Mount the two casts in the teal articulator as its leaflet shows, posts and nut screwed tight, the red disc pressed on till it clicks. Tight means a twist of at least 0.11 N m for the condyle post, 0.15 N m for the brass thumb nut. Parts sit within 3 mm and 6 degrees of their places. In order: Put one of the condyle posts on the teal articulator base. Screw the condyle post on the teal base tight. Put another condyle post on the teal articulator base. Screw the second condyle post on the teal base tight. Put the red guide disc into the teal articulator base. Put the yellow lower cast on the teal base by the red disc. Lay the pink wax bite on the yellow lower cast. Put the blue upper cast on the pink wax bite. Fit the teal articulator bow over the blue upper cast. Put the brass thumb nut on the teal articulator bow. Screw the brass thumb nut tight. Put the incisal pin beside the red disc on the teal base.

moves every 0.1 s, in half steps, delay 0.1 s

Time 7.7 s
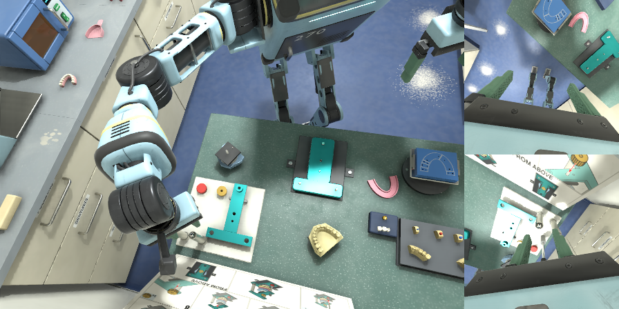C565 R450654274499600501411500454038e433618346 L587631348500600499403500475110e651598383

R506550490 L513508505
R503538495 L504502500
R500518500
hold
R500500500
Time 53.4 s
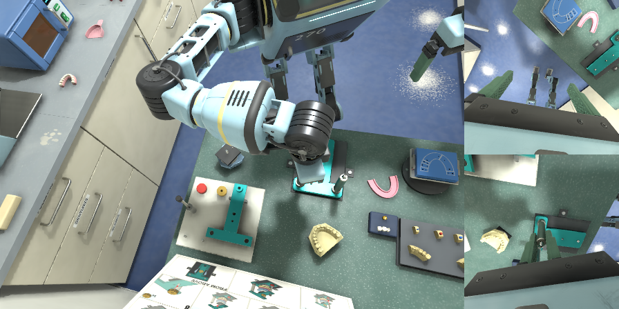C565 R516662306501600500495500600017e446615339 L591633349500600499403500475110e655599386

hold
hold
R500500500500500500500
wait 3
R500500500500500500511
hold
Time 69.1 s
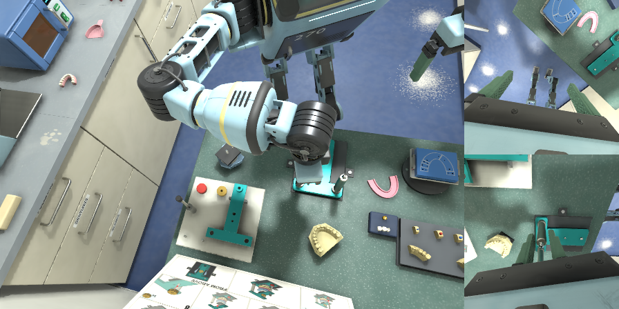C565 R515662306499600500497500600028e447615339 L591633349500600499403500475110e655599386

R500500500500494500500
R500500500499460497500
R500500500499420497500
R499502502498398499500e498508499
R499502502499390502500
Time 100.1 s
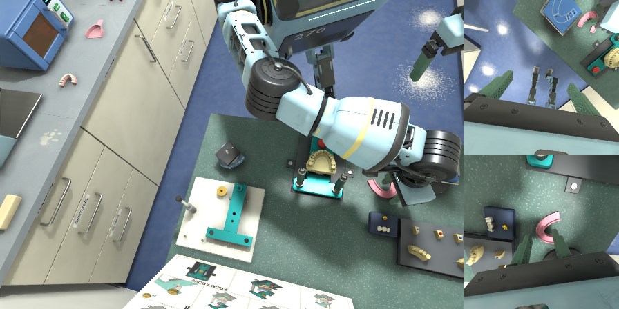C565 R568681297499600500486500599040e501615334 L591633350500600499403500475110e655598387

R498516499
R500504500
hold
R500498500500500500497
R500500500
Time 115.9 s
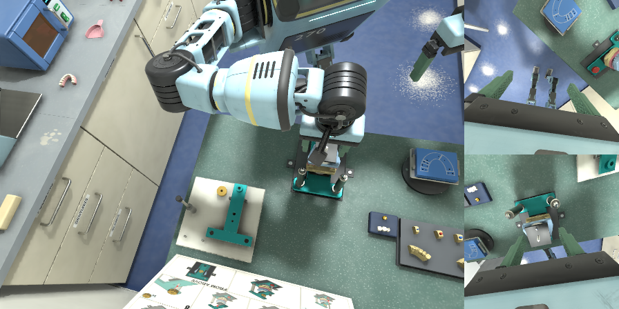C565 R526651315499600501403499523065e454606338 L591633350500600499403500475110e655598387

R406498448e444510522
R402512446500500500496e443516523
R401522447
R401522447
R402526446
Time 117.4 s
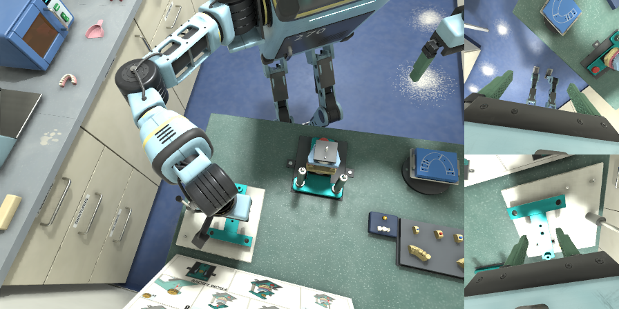C565 R472672285500600502403499523057e429622348 L591633349500600499403500475110e655598387

R500516500499502502500
R498530499
R498538499
R501534498
R500520500
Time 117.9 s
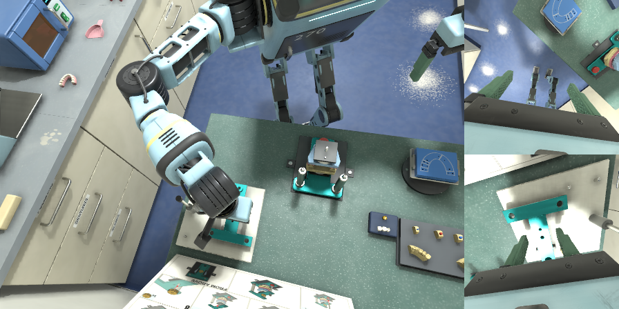C565 R472678285499600501403499524057e429624348 L591633349500600499403500475110e655598387

hold
R500500500
R500500500498500499469
hold
R500500500500500500500
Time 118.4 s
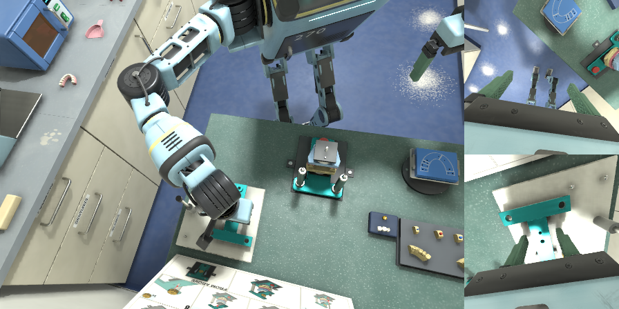C565 R472680285499600501403499524054e429625348 L591633349500600499403500475110e655598387

hold
hold
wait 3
R500488500
R500472500
R503446499e504474500 Le500500500
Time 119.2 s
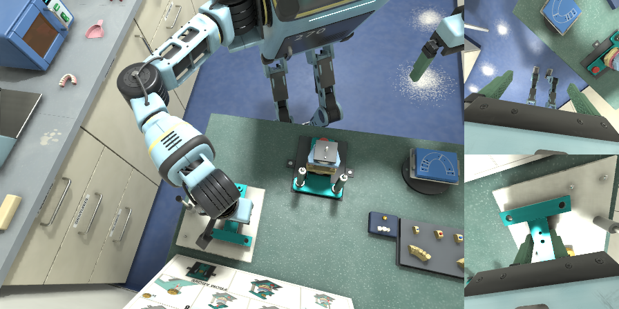C565 R472678285499600501403499524034e429624348 L591633349500600499403500475110e655598387

R505426503
R519418511
R538424521
R566436534
R588448544e527468488
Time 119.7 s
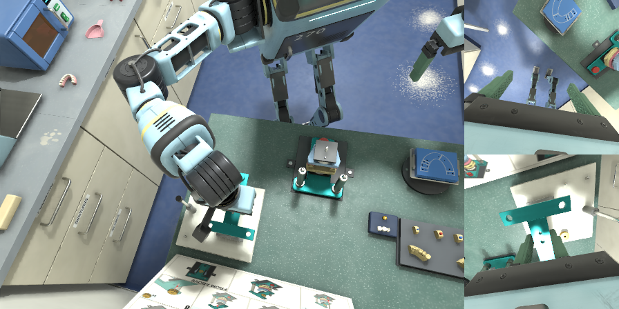C565 R478659288499600500403499524034e432616347 L591633349500600499403500475110e655598387

R598462550e534468484
R602470552
R603474553
R602474552
R602474555e555472480
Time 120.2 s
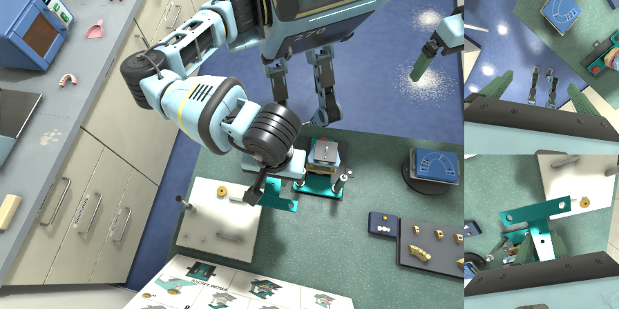C565 R502651300499600500403499524034e440610343 L591633349500600499403500475110e655598387

R599478553e557468484
R588488547
R574500539
R546512524
R522518510
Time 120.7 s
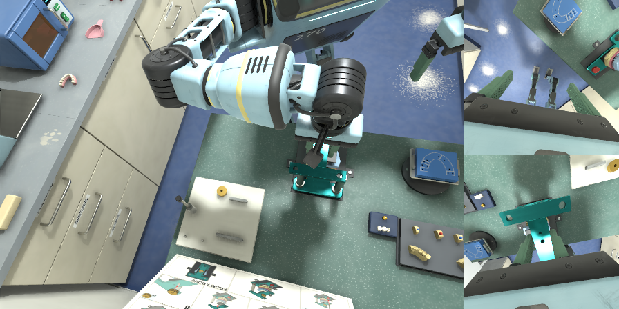C565 R526647313499600500403499524034e455604339 L591633350500600499403500475110e655598387

R507514504
hold
hold
hold
R498500499
R498504499498500499500
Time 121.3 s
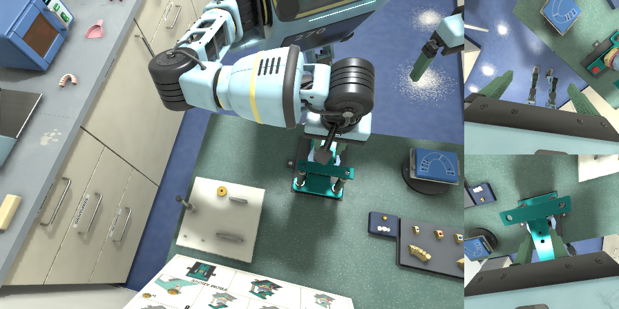C565 R529650315499600500403499524034e457605338 L591633349500600499403500475110e655598387

R500508500
R500508500
R500508500
R500508500
R502510501
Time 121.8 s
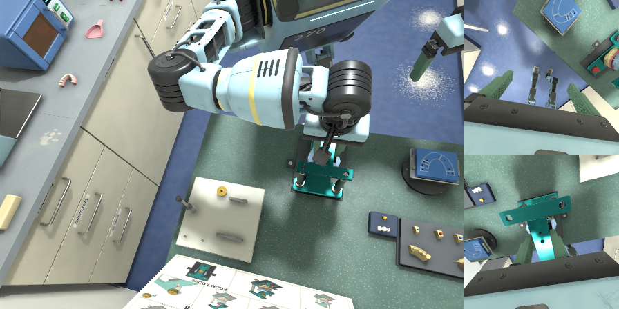C565 R529652315499600500403500524034e456606338 L591633349500600499403500475110e655598387

R502508501
R500508500
R500508500
R500508500
R500508500
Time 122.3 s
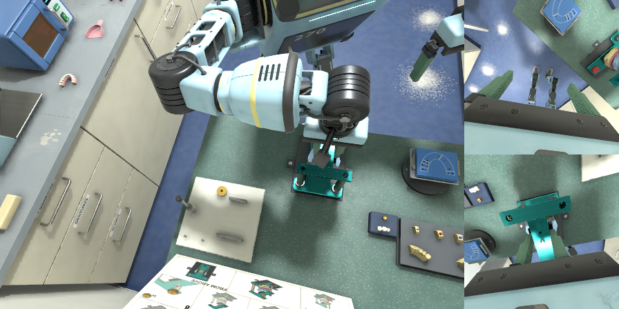C565 R529654315499600500403500524034e456608337 L591633349500600499403500475110e655598387

R500508500
R500508500
R500506500
hold
hold
R500500500
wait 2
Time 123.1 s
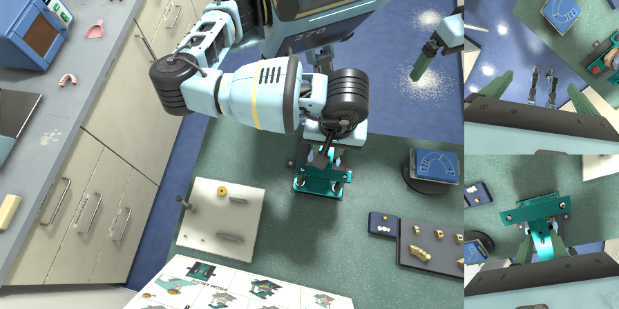C565 R529656315499600500403499524034e456608337 L591633349500600499403500475110e655598387

hold
R500500500500500500518
hold
hold
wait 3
R498492499
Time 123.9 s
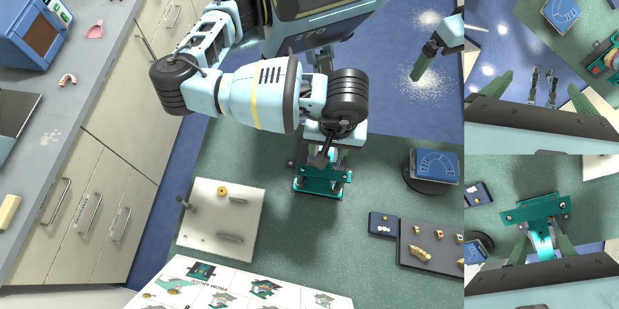C565 R529656315499600500403499524052e456608337 L591633349500600499403500475110e655598387

R496480500
R481460497497498501500
R461450492497496501500
R431462489500492500500
R406486484503486499497
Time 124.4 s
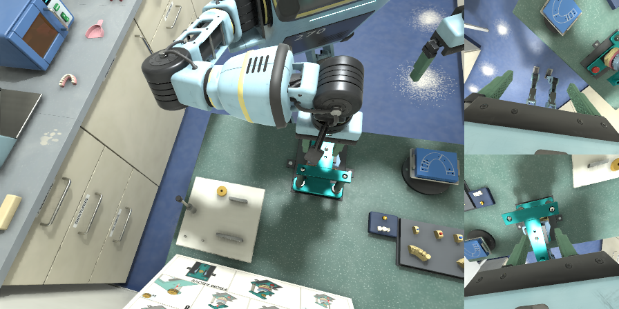C565 R521647313499600499402499521052e450606340 L591633350500600499403500475110e655598387

R392510481500482500500e419520535
R390524480500480500500e419526539
R390530480500478500500e425532541
R390534480502478501500e431534542
R390536480501480503500
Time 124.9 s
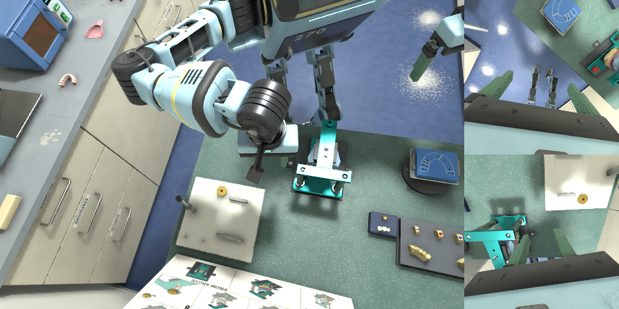C565 R495652309500600499400500504049e433612348 L591634350500600499403500475110e655598387

R392538481499482502497
R400550483500484500500
R410560484500486500500
R436568487499490502500
R459570491
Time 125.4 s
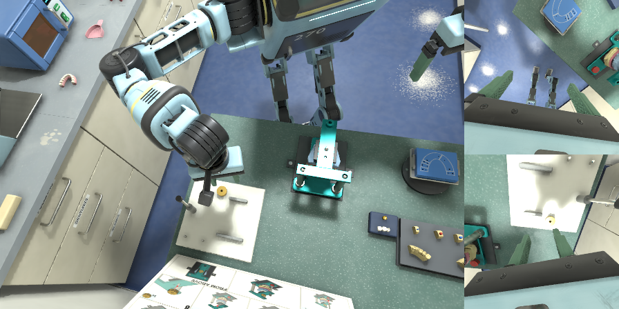C565 R468665304500600500401500488046e418622360 L591633350500600499403500475110e655598387

R480556496
R494536499
R500516500e497498501
hold
hold
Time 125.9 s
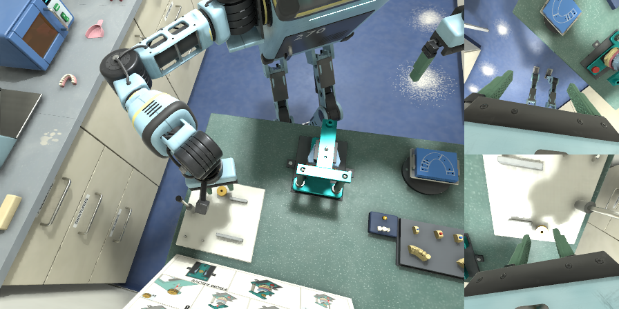C565 R464675303500600500401500487046e415626362 L591633349500600499403500475110e655598387

hold
R500512500
R499524502
R499532502502500501500
R500528500
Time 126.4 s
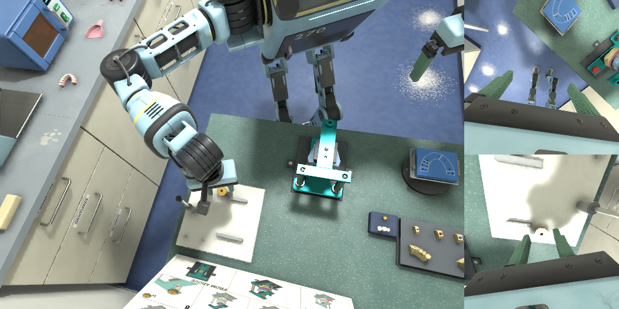C565 R464679303499600500401499487046e415626363 L591633349500600499403500475110e655598387

R501518498
hold
R500500500
R500498500500500500474
hold
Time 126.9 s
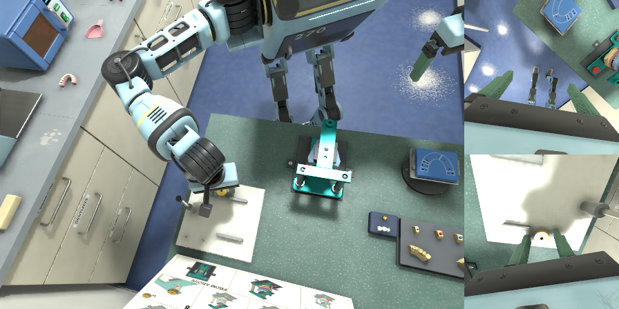C565 R464682303499600500401499487043e415627362 L591633350500600499403500475110e655598387

hold
R500500500
hold
hold
R500500500500500500494
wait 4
R500488500
R502474501
R508450502
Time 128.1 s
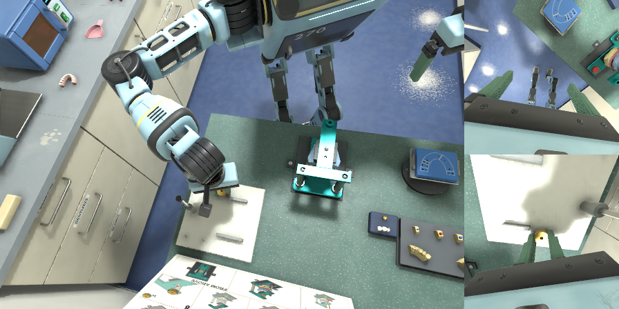C565 R464680303499600500401499487025e415627362 L591633349500600499403500475110e655598387

R519430506
R543418510e520468481 Le499500502
R566418514e530462471
R584428517e538464464
R598444520e549466456
